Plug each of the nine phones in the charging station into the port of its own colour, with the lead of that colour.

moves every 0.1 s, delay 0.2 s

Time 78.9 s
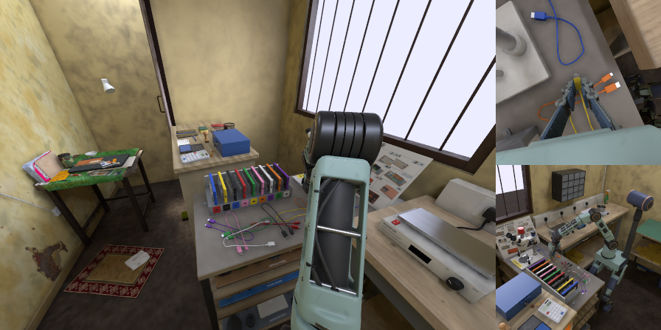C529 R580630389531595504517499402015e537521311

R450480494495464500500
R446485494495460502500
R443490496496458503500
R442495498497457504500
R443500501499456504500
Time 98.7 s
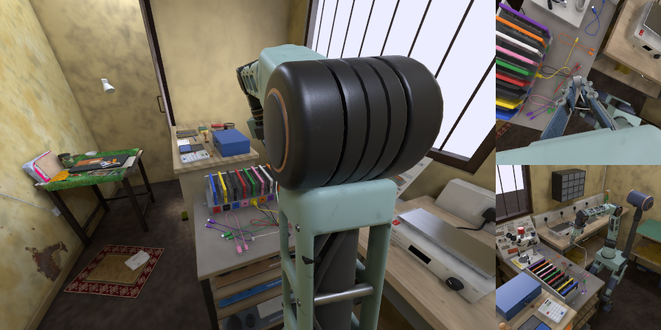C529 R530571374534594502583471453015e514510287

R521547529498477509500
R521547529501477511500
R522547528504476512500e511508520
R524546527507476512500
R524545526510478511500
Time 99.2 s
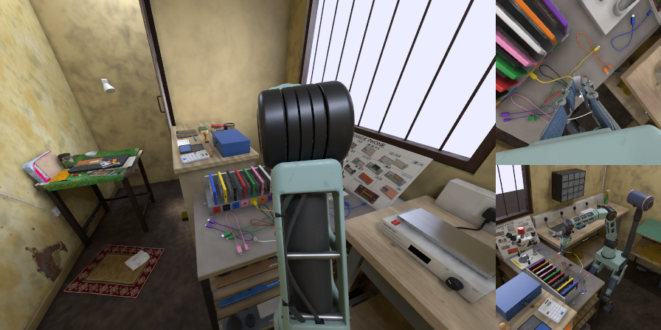C529 R542598389518598506598483491015e517515301

R522541525511481510500
R518538524511484508500
R513533521510489506500
R508527516508493504500
R503519511505496502500
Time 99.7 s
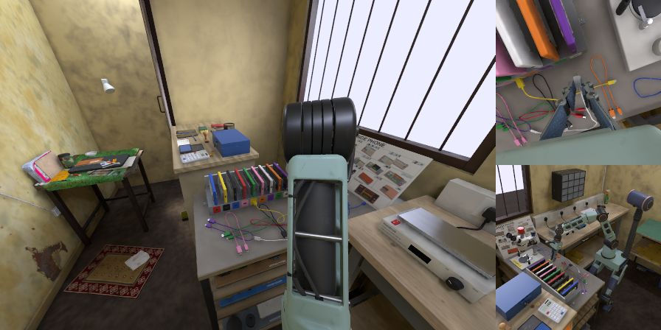C529 R553621402495597524597499525015e528520312

R500513508
R499508505
R499504503
hold
R500500500
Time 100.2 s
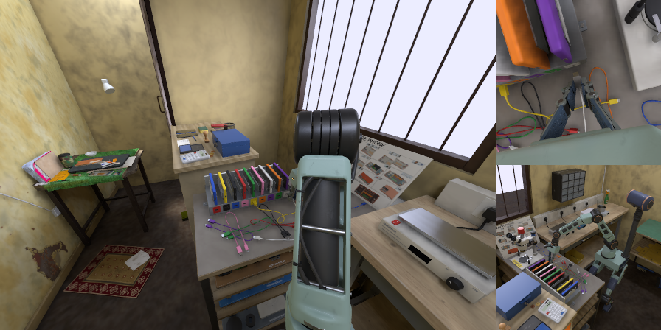C529 R555630407491595529595500530015e531523315

hold
hold
hold
hold
hold
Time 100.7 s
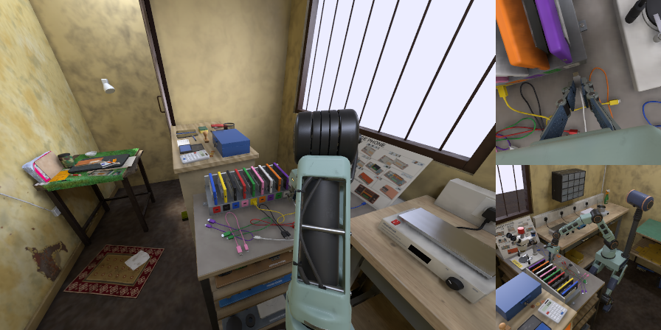C529 R555630407491595529595500530015e531523315

hold
R499499502500499500500
R498499503
R497499503
R497499504501500500500
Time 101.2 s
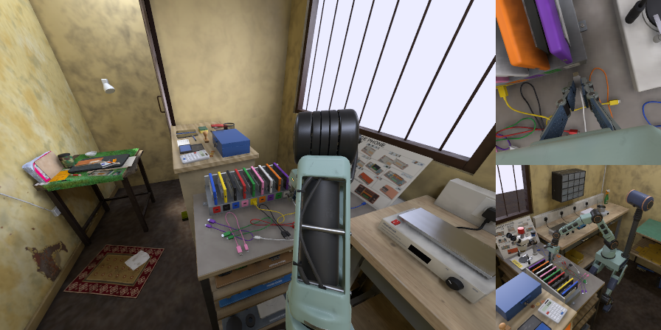C529 R555629408491595529595500531015e531523316

R497499505
R498499505
R498499505
R498500505
R498501505
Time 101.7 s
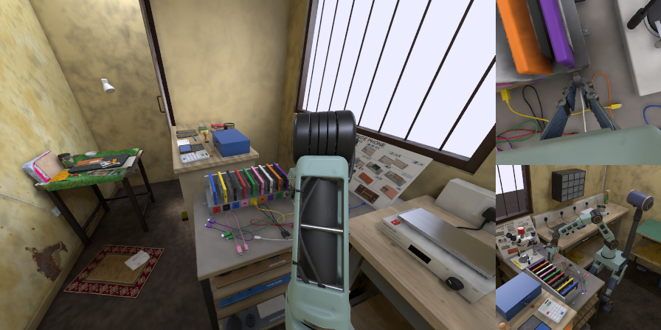C529 R553629410491595530595500531015e531524317

R498500506
R498500507
R497500508
R497501510
R497501511
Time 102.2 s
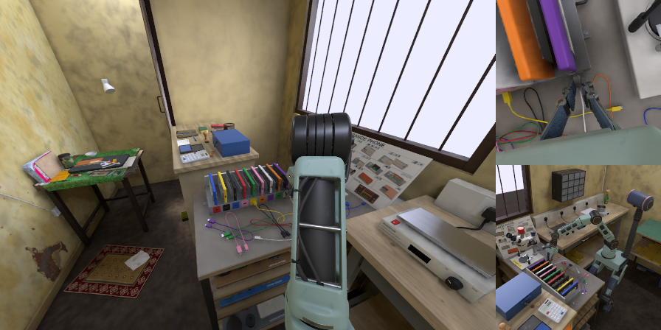C529 R553629412491595529595500531015e531525319

R496501512
R496501513
hold
hold
R498500507
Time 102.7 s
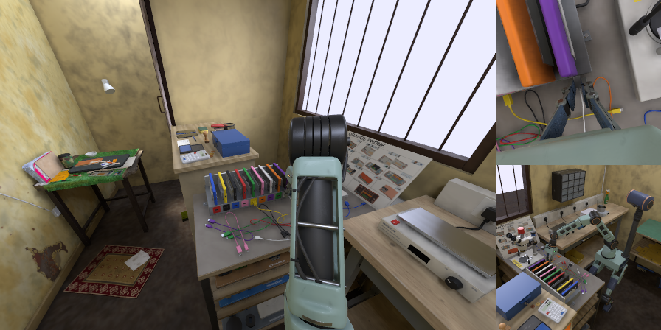C529 R552629414491596528595500531015e530526320

R498500505503500500510
R499500503502500500509
R500500500
R503497494
R502492493501500500496
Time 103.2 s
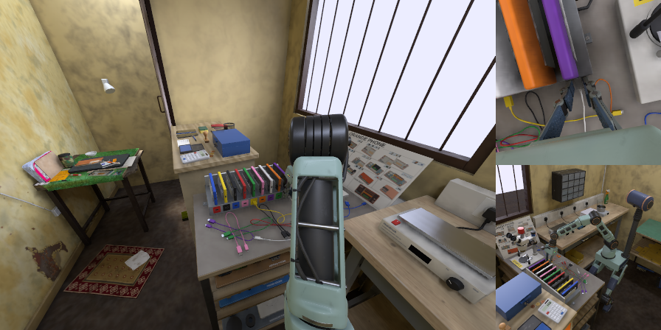C529 R552629413491595529595500531024e530526319

R498487490500498500500
R493484485500494500500
R480485479499486499500
R466489473498478499500
R454494470498472498500
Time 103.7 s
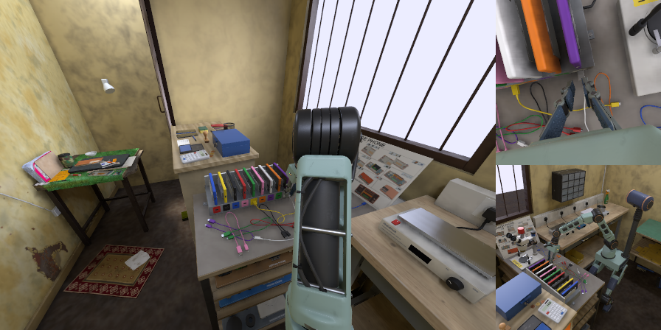C529 R549622406488595528591499541020e530520312

R451497468498470498500
R447499467497468499500
R448500468498468500500
R449500469498468500500
R448499468498468500500
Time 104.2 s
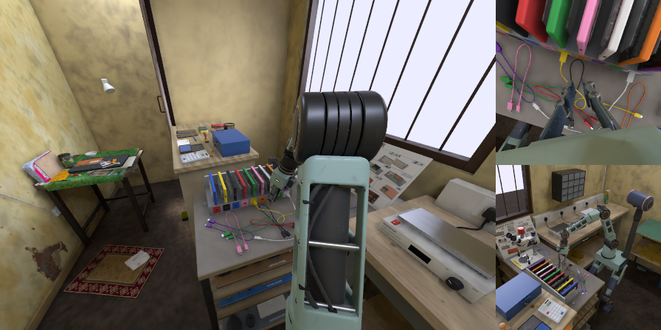C529 R522621389478596516555499583020e526514301

R448499468499468501500
R448499469499468502500
R448499468499468502500
R449500469499469502500
R455502472499473502500
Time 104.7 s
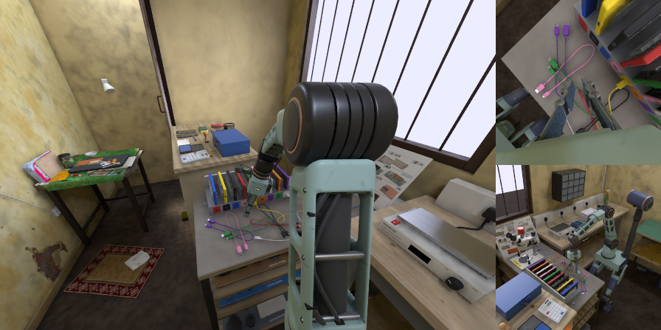C529 R494620372473596499498500600020e522512296

R463506478499478502500
R475508485499485502500
R486507492500492502500
R496504498
hold
